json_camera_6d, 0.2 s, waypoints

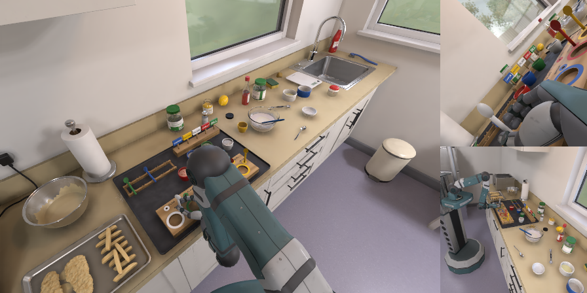R -143 214 770, -96 -20 19, 27 -65 71, 14, tips 16 33 125, 24 61 126, 7 61 126. Base. Head -2 44. Camera 752, 0 -71 -70
{"arm": {"position": [-0.143, 0.214, 0.770], "rotation": [0.016, -0.738, -0.675, 0.273, -0.646, 0.713], "gripper": 0.014, "thumb": [0.016, 0.033, 0.125], "index": [0.024, 0.061, 0.126], "middle": [0.007, 0.061, 0.126]}, "base": [0.000, 0.000, 0.000], "head": [-0.028, 0.776]}

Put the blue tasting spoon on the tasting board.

{"arm": {"position": [-0.132, 0.214, 0.769], "rotation": [-0.031, -0.775, -0.631, 0.292, -0.611, 0.736], "gripper": 0.013, "thumb": [0.016, 0.032, 0.125], "index": [0.024, 0.061, 0.125], "middle": [0.007, 0.062, 0.125]}, "base": [0.000, 0.000, 0.000], "head": [-0.028, 0.776]}
